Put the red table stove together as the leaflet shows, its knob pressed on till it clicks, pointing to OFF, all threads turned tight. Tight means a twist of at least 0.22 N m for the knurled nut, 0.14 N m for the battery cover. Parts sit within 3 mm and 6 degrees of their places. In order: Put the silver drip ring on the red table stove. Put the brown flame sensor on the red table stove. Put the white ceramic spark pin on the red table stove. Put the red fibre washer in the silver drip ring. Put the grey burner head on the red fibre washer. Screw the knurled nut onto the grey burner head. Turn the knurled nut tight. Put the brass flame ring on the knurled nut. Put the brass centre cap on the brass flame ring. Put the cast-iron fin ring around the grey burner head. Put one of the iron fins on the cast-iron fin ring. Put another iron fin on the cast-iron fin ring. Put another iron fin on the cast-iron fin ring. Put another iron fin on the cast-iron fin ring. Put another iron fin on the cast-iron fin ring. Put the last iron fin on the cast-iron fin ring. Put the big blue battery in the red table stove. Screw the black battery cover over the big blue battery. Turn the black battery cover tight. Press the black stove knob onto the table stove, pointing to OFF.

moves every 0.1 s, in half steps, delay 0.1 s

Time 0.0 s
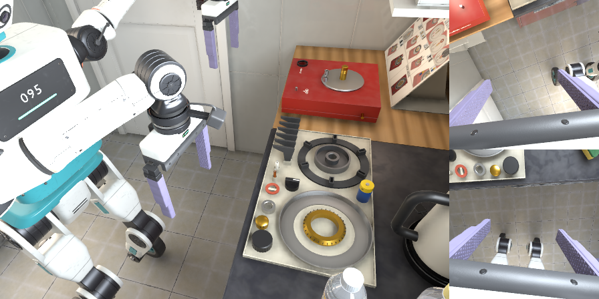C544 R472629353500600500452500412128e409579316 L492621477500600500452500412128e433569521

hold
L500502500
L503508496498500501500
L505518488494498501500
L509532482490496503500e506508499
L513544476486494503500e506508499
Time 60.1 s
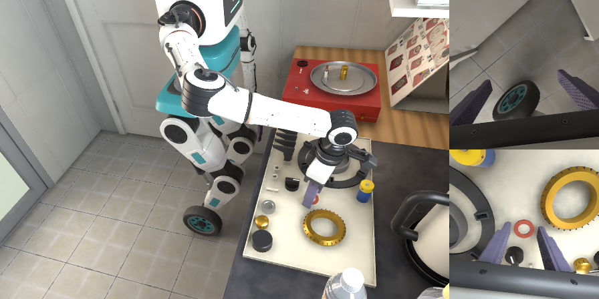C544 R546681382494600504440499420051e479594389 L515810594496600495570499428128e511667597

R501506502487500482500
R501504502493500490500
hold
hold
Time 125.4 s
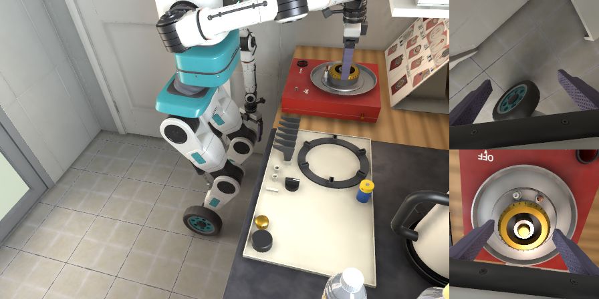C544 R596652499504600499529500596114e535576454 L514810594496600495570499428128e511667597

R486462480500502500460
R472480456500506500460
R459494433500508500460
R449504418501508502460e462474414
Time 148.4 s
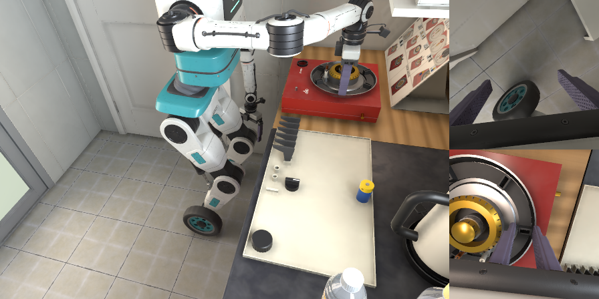C544 R589661477500600499471499404032e530587431 L514810594496600495570499428128e510667597

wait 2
R500480500
R496460497
R484460481500500496500
R468472462499500494485
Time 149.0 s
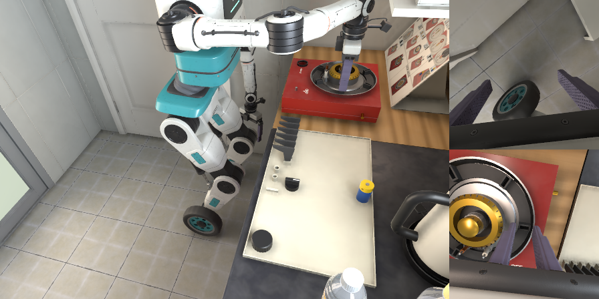C544 R587655476502600499471500404032e528583428 L514810594496600495570499428128e510667597

R450488442498500492500
R436500429496500491500
R431506422496500491500
R431508422498500492500e419496421
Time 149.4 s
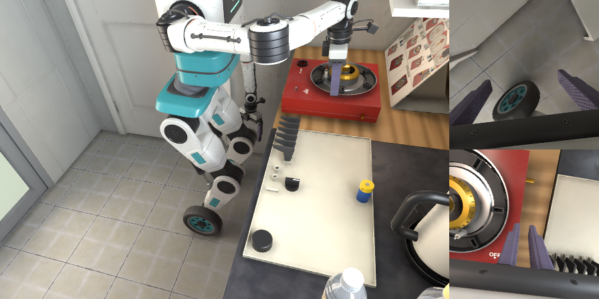C544 R576654463508600497471500404017e519582415 L514810594496600495570499428128e510667597

R429510423498500492500
R429512423496500491500
R432512424496500491500
R431510422496500491500
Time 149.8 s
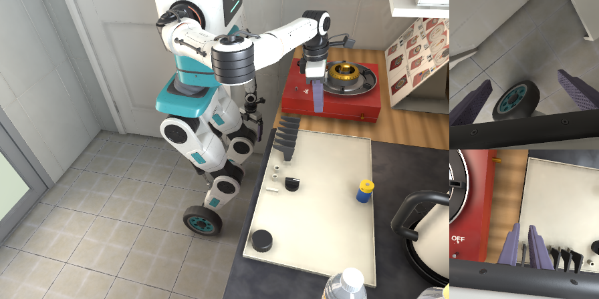C544 R559656444518598495472500404017e493583395 L514810594496600495570499428128e510667597

R431510422497500490500
R430510425497500490500
R430512425496502491500
R436512427497502493500
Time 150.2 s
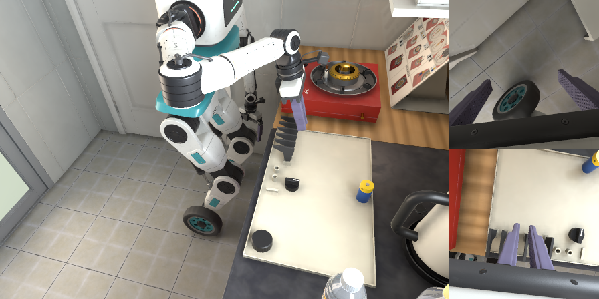C544 R543658426526596493471500404017e465589387 L514810594496600495570499428128e510667597

R447514441497500495500
R462516458498500496500
R481510478499500498500
hold
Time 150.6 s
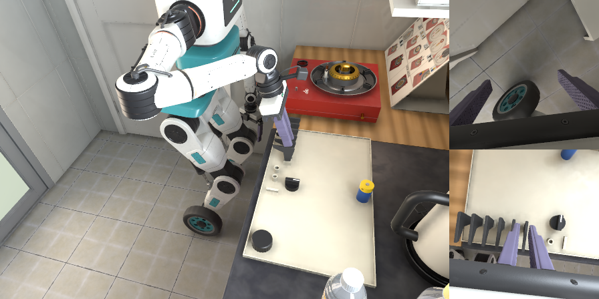C544 R534661417530595492471501404017e448592388 L514810594496600495570499428128e510667597

hold
hold
R500520500
R499540498
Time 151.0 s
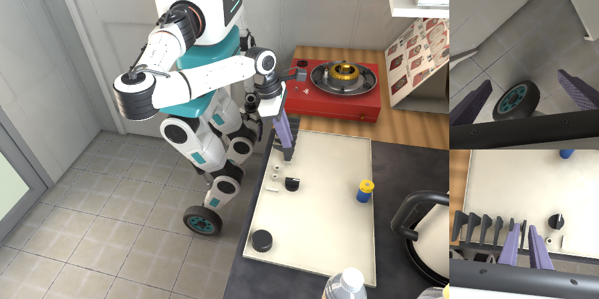C544 R534663417529595492471500404017e448592387 L514810594496600495570499428128e510667597

R499540498
R500532500
R501518502
hold
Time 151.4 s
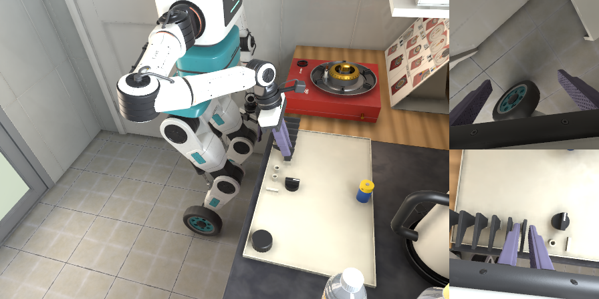C544 R534670417529595492471500404017e449593387 L514810594496600495570499428128e510667597

hold
R500500500497500499483
hold
R500500500500500500500
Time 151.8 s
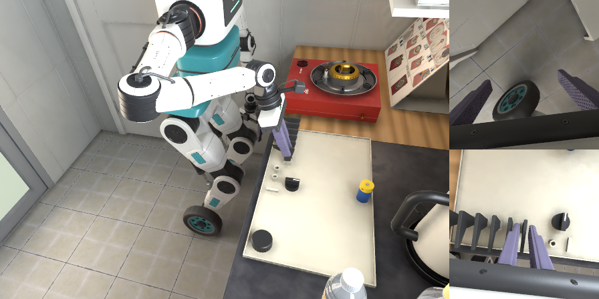C544 R534670417530595491471499404017e449593387 L514810594496600495570499428128e510667597

hold
hold
hold
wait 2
R500488500
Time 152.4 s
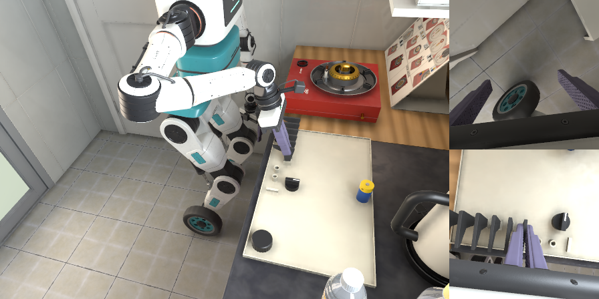C544 R534670417530595491471500404006e449593387 L514810594496600495570499428128e510667597

R500474500
R501456502
R504440503
R511430508500502500500
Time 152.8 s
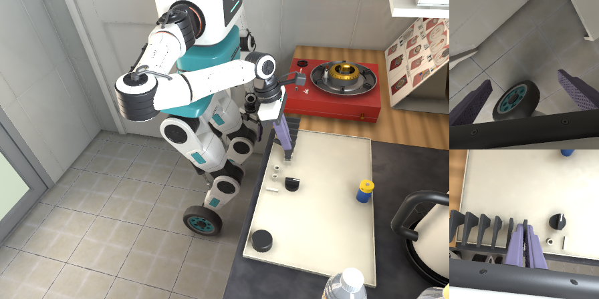C544 R535661417530595491471500404006e449592387 L514810594496600495570499428128e510667597

R520430519500504500500e536476496
R542444535500508500500
R562458550500512500500
R573472563501514502500
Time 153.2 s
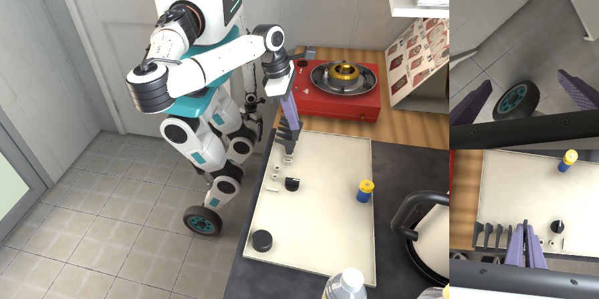C544 R541649423529595489467500406006e457588387 L514810594496600495570499428128e510667596

R577480567500516500500
R580486568499516498500e621466534
R580486568501514497500e613468545
R580486568501514497500e603474552 Le504500503
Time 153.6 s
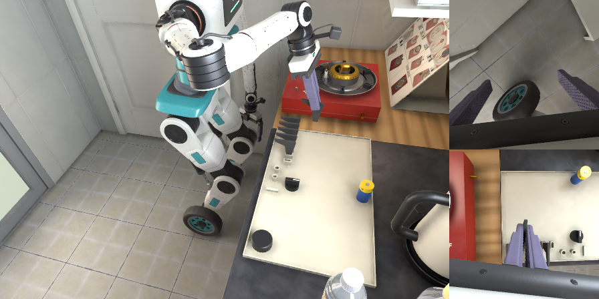C544 R559645437527595485455499411006e485580392 L515810594496600495569499428128e510667596

R580486568501514497500
R580486568501514497500
R578486569502516499500
R580486568499516498500
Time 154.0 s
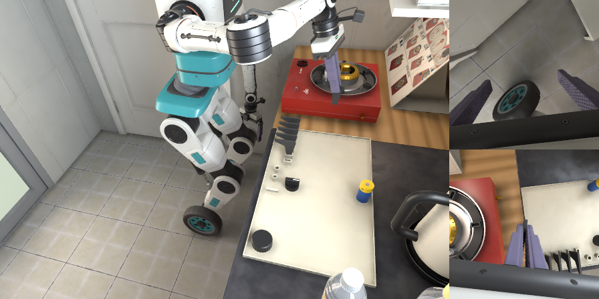C544 R576642453525595483445500417006e508575405 L514810594496600495570499428128e511667597

R580486568499514498500
R579486566501514497500
R579486566501514497500
R579488566501514497500
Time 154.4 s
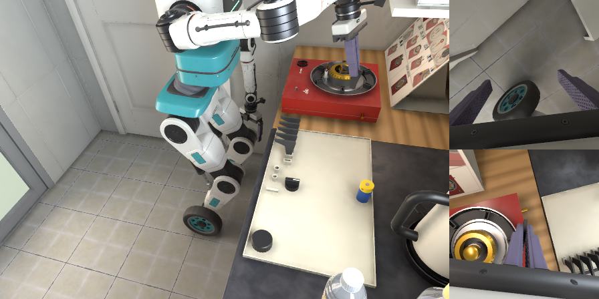C544 R596638470522595480434499425006e528574431 L514810594496600495570499428128e511667597

R577492563499514498500
R562502550498510496500
R543516534500506496500
R526532516501504497500
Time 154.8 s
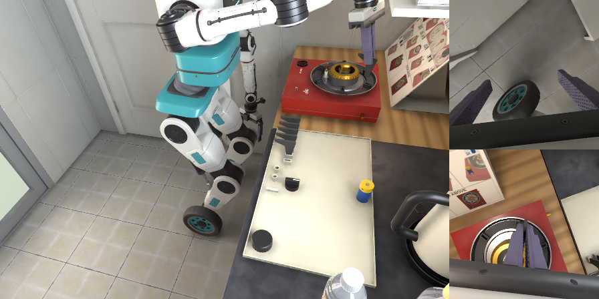C544 R608638481521595477428499430006e535576449 L514810594496600495570499428128e511667597

R511542504
R504528498
hold
hold
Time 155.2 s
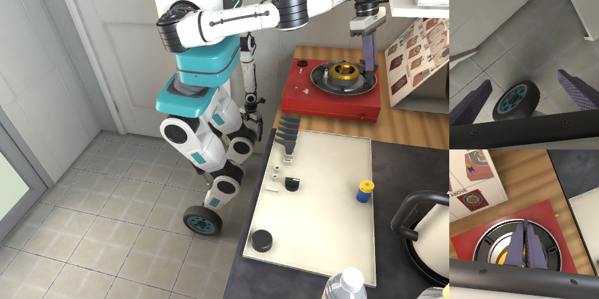C544 R611645482521595478427500431006e536580453 L514810594496600495570499428128e511667597

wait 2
R500504500
R500508500
R500510500
R499508503
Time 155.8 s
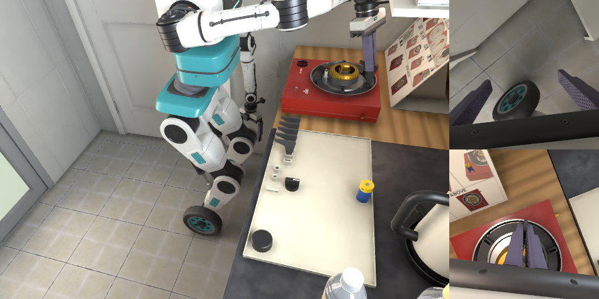C544 R611646482521595478427500431006e536581453 L514810594496600495570499428128e511667597

R498508501
R500510500
R500512500
R500510500
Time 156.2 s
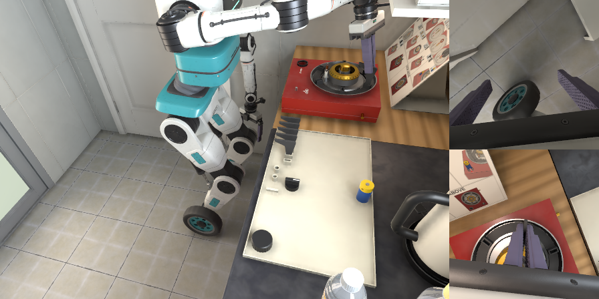C544 R611648483521595478427500431006e536582453 L514810594496600495570499428128e511667597

R500510500
R500510500
R500508500
R500504500
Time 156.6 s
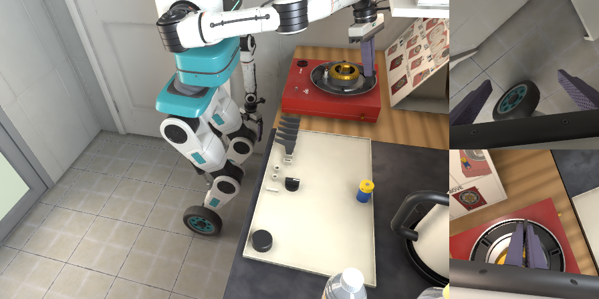C544 R611650483521595478427500431006e537583453 L514810594496600495570499428128e511667597

hold
hold
R500502500500500500510
R500500500500500500512
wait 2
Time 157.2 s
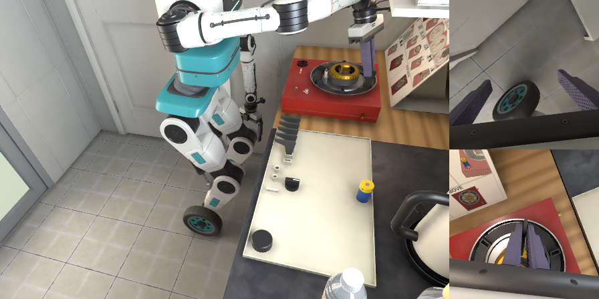C544 R611651483521595477427500431018e537583453 L514810594496600495570499428128e511667597

hold
hold
hold
R500474500
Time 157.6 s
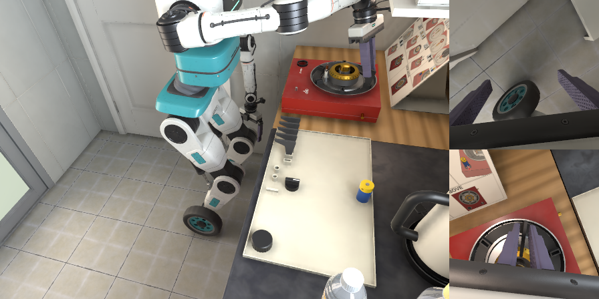C544 R611650483521595477427500431018e536583453 L514810594496600495570499428128e511667597

R500450500
R494448496
R486464489500498500500
R466486472500492500500
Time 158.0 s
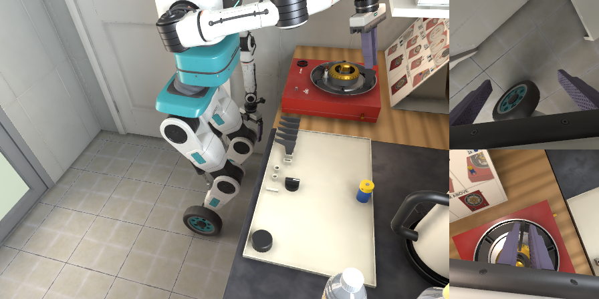C544 R610641482521595477428500431018e536579452 L514810594496600495570499428128e511667597

R444504454500488500500
R429514441500486500500
R423520437501486502500
R420522437499484503500
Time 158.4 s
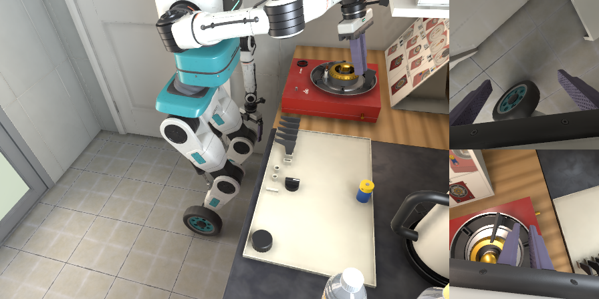C544 R595643470525595480435501424018e527576428 L514810594496600495570499428128e511667597

R420524437499484503500e441498411
R420524437499484503500
R420524437501484502500
R420524437501484502500
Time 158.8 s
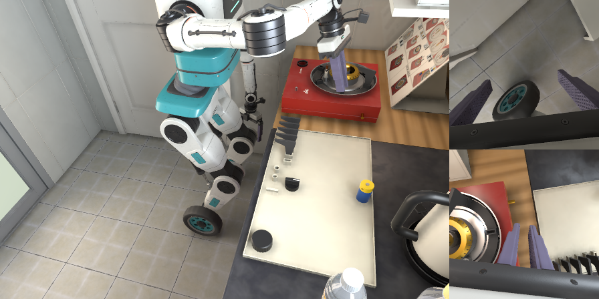C544 R580647457527595482445500417018e517576413 L514810594496600495570499428128e510667597

R420524437499484503500
R418524437499486503500
R420524437499486503500
R420522437499484503500
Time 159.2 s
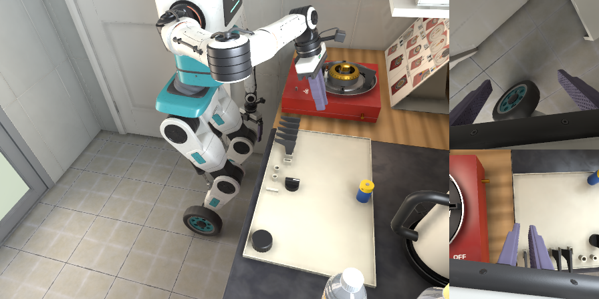C544 R562652443529595486455500411018e497580397 L514810594496600495570499428128e510667597

R420522437501484502500
R421524438501484502500
R425524441499486503500
R440524454498488501500
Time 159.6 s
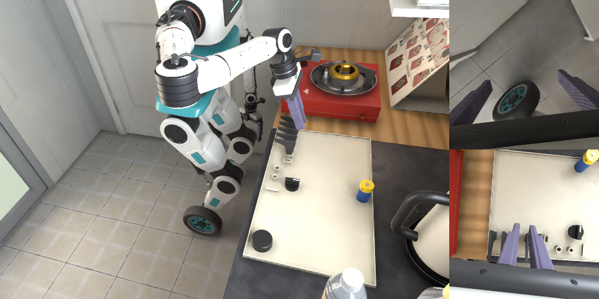C544 R544657429530595490467500406018e471587387 L514810594496600495570499428128e510667597

R460522468498492501500
R479514484
hold
hold
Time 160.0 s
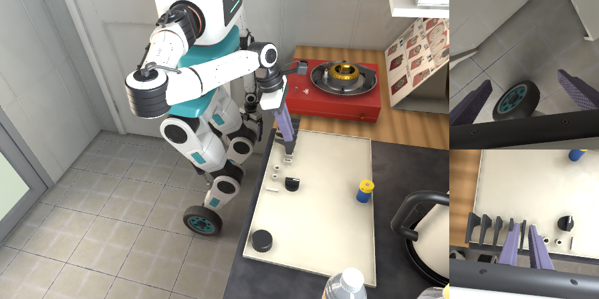C544 R536661423530595491471500404018e455591387 L514810594496600495570499428128e510667597

hold
R502518499
R500538500
R500540500
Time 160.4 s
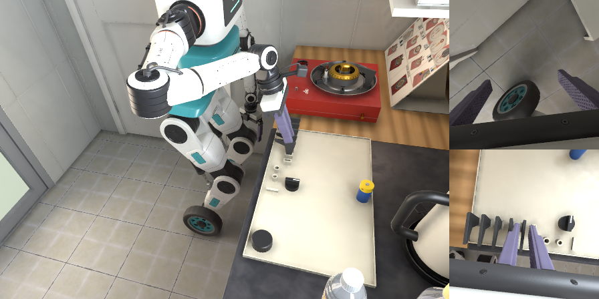C544 R536664423530595490471499404018e455591387 L514810594496600495570499428128e510667597

R500532500
R501518502
hold
R500500500
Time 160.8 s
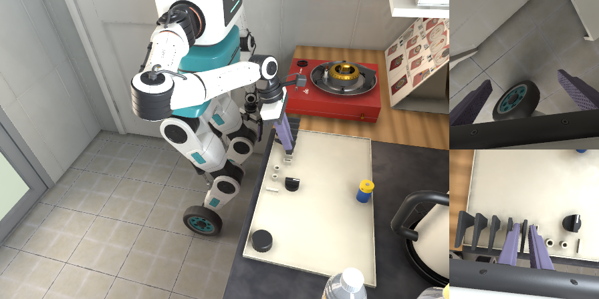C544 R537670423530595490471499404018e456592387 L514810594496600495570499428128e510667597

R500500500502500499483
hold
hold
hold
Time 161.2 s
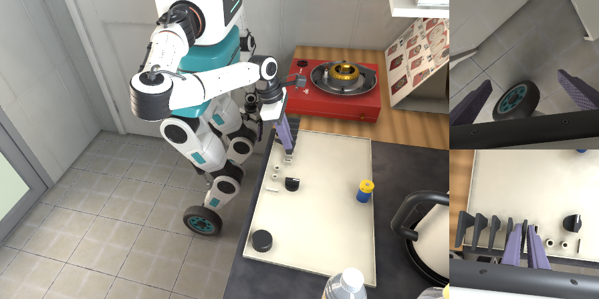C544 R536670423530595491471500404006e456593387 L514810594496600495570499428128e510667597

hold
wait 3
R500488500
R500474500
R500456500
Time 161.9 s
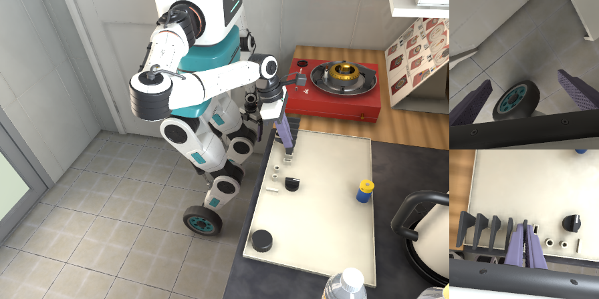C544 R536668423530595491471500404005e456592387 L514810594496600495570499428128e510667597

R504440503
R512428512498498501500e518474500
R522426523499496503500
R542436542501492502500
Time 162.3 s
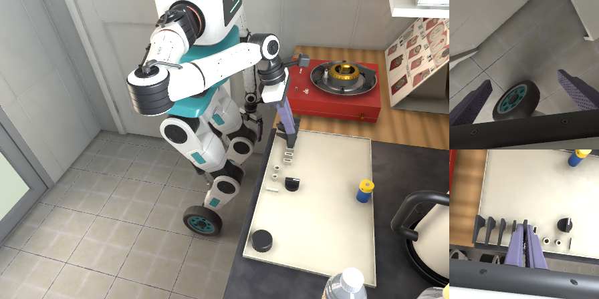C544 R538654425530595491472500404005e456589387 L514810594496600495570499428128e510667597

R560452560500488500500
R571464568499488498500
R575470572501486497500e603462528
R574474575502486499500e597464535
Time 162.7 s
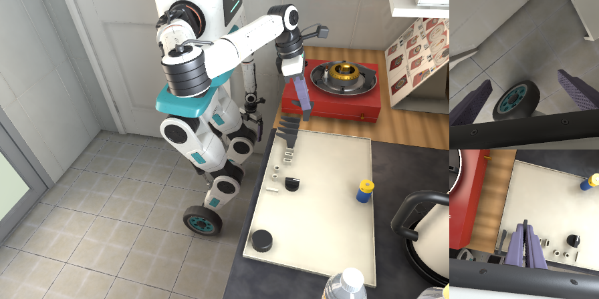C544 R552644439530595494480500402005e476581389 L515810594496600495569499428128e510667597

R574474575500486500500e593470541
R576474574501486497500e587476547
R576476574501486497500
R573476573501486497500
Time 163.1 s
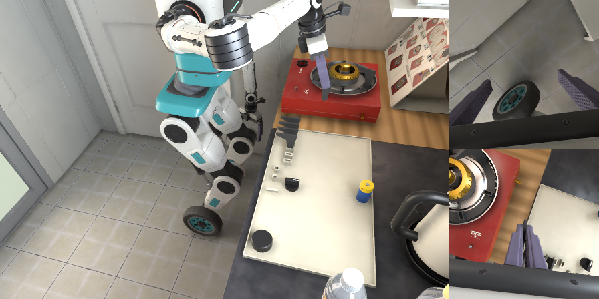C544 R569638455530595497491500400005e497574399 L515810594496600495570499428128e510667596

R574476575501484497500
R576474574501486497500
R575474572499486498500
R573476573499486498500
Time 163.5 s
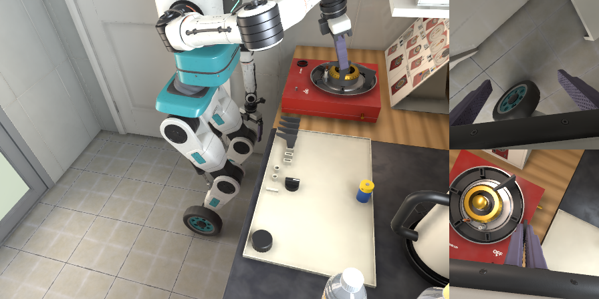C544 R585633472530595501502500400005e514571413 L514810594496600495570499428128e510667596

R576478574501486497500
R575488572501486497500
R574498571501486497500
R572510570501486497500
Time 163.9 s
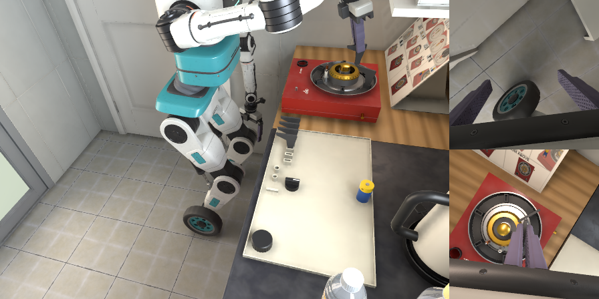C544 R602629489530595504513500401005e527571431 L514810594496600495570499428128e510667596

R570524566499488498500
R559538553499490498500
R543550539500492496500
R524554517500496496500
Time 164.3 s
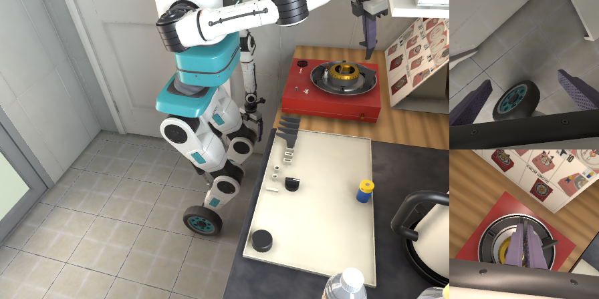C544 R615636503529595507522500402005e535577452 L514810594496600495570499428128e510667596

R509552505
R504532498
hold
hold
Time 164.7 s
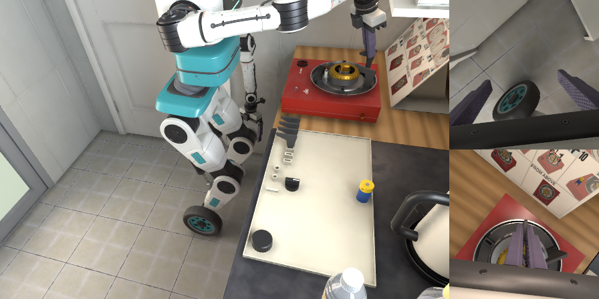C544 R617645504531595507523500403005e537582455 L514810594496600495570499428128e510667596

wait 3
R499504498
R501508497
R501510497
R500508500
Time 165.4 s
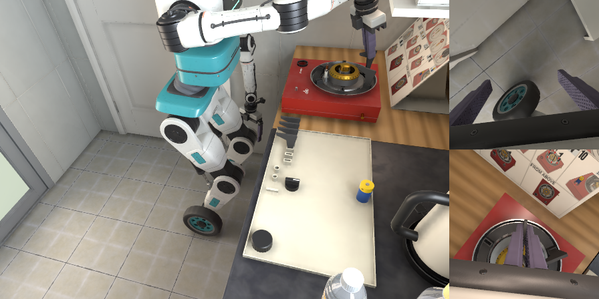C544 R618646504531595507523500403005e537583454 L514810594496600495570499428128e510667596

R498506501
R498506501
R499508498
R500512500
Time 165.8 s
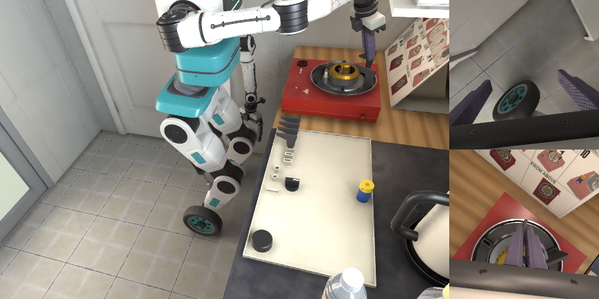C544 R617647504531595507523500403005e537583454 L514810594496600495570499428128e510667596

R500512500
R500510500
R500510500
R500508500
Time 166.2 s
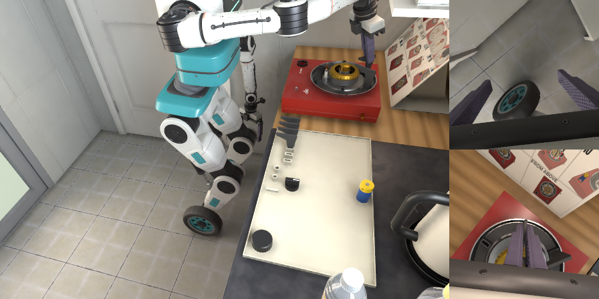C544 R617650504531595507523500403005e537585454 L514810594496600495570499428128e510667596

hold
hold
R500502500500500500510
R500500500500500500512
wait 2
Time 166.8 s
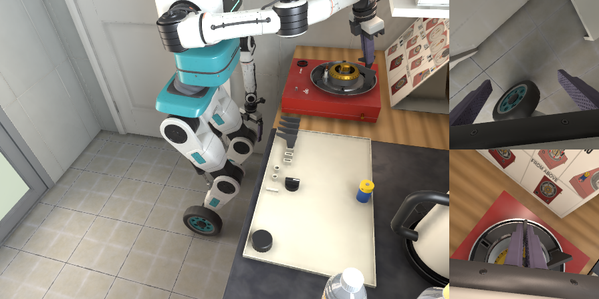C544 R617650504531595507523500403005e537585454 L514810594496600495570499428128e510667596

hold
hold
hold
R500474500
R499448498
